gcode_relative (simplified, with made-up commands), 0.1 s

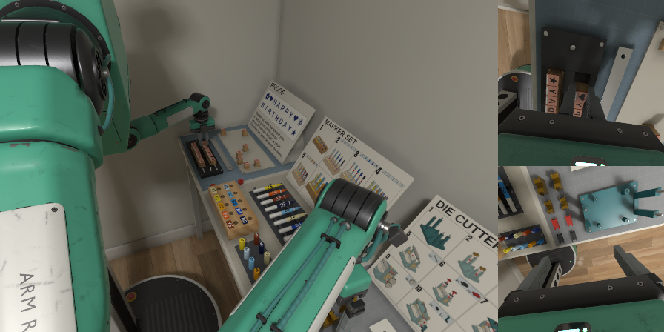R 405 -424 267, 0 0 -100, 0 -100 0, 110. L 380 526 37, 0 1 -100, 100 5 0, 19. Base. Camera 187 -626 740, 28 76 -59, 94 -34 1

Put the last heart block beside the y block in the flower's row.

T2 G91 G1 X0.1 Y0.1 Z-1.5 A0.0 B0.0 C0.0 S0.0
